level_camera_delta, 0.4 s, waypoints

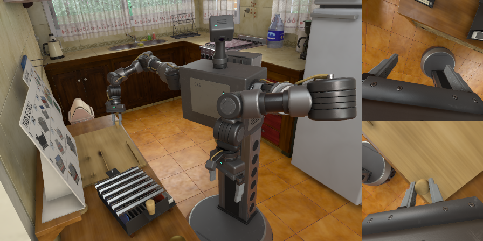R -469 725 1449, -2 94 -33, -100 0 6, 28. L 96 580 640, -7 100 -1, -56 -3 83, 110. Base. Camera 785, -4 45 89, 100 8 0

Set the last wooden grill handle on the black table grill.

R530459347500516500472 L501500499 B500500500
